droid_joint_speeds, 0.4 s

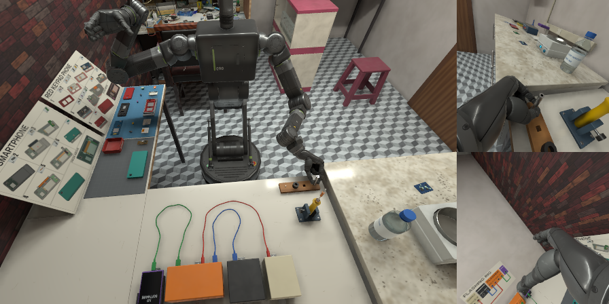R joints 46 71 34 143 56 -101 111, 308 -384 515, 94 32 -13, 34 -90 26, 96, tips 15 -12 123, 21 106 124, 4 106 125, -13 107 122, -28 104 102. L joints 32 29 -32 91 -20 -79 138, 615 344 19, 82 1 -57, 0 -100 0, 1, tips 15 -34 124, 16 -56 126, 6 -44 71, -10 -40 63, -21 -39 57. Torso joints 306. Base. Camera 1042 -23 798, -61 1 -79, 4 100 -2

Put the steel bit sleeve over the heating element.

[0.00, 0.00, 0.00, 0.00, 0.00, 0.00, 0.00, 0.00, 0.000, 0.000, 0.000, 0.000, 0.000, 0.000, 0.000, 0.000, 0.000, 0.000, 0.000, 0.000, 0.000, 0.000, 0.000, 0.19, 0.03, 0.07, 0.22, 0.16, -0.28, -0.26, 1.00, 0.000, 0.000, 0.000, 0.000, 0.000, 0.000, 0.000, 0.000, -0.005, 0.000, -0.002, -0.002, -0.001, -0.003, -0.004, 0.001, 0.000, 0.000, 0.000]
